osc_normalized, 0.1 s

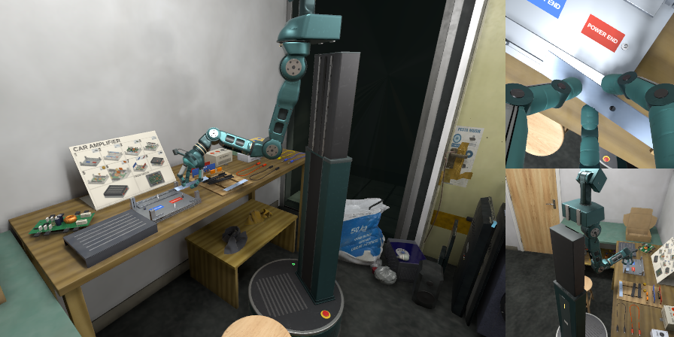R 529 -76 944, 33 -4 -94, -80 -54 -26, 25, tips 0 -18 151, 19 11 153, -19 11 152. Base. Camera 551 1041 1422, -26 -90 -35, -96 28 0

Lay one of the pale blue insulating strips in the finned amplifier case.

[0.119, 0.083, -0.015, 0.088, 0.029, 0.023, 0.87, 0.000, 0.000, 0.000, 0.000, 0.000, 0.000, 0.000, 0.000, 0.000, 0.000, 0.000, 0.000]
